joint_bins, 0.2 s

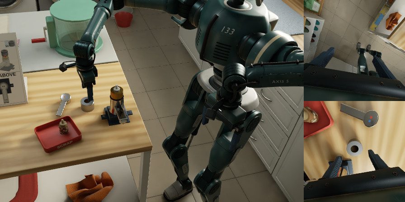R joints 89 47 -106 87 -90 74 50, 505 -274 94, -2 -1 -100, -17 -99 1, 77. L joints -17 121 24 124 117 -77 43, 347 305 287, 0 0 -100, 0 -100 0, 110. Torso joints 476. Base. Camera 950 747 1023, -46 -59 -66, -82 56 7

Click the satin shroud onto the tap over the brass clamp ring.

119 125 127 120 126 120 109 178 128 128 128 128 128 128 128 255 128 128 128 128
